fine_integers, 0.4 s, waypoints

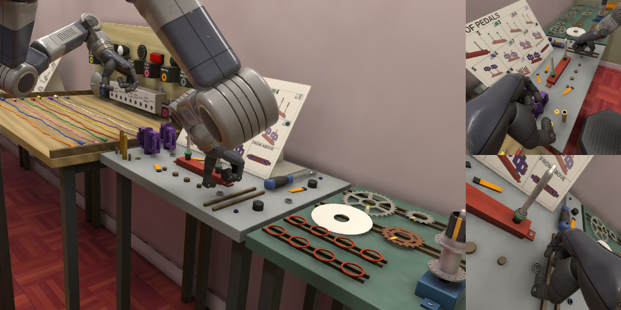R 396 -150 21, 0 0 -100, 99 -17 0, 16, tips 17 25 107, 17 68 107, 7 43 74, -10 41 66, -22 39 59. L 364 265 188, -31 -35 -88, -74 67 0, 18, tips 17 -24 106, 17 -70 108, 6 -43 75, -10 -40 66, -21 -39 60. Base. Camera -260 -757 390, 72 63 -30, 68 -73 9
39588,-14982,2066,23966,20274,60,1600,1735,2492,10680,1727,6849,10739,667,4334,7358,-995,4066,6624,-2170,3893,5929,36409,26536,18826,10900,-24523,2744,1766,1676,-2388,10641,1685,-6972,10793,616,-4338,7453,-991,-4047,6619,-2123,-3898,5969,0,0,0

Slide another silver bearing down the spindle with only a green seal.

39543,-14879,-106,23959,20284,74,1541,1733,2746,10629,1726,6652,10737,668,4326,7322,-999,4075,6583,-2123,3938,5894,36417,26534,18823,10899,-24516,2739,1783,1673,-2369,10648,1668,-6983,10797,617,-4340,7465,-997,-4056,6651,-2094,-3901,5977,4,7,2
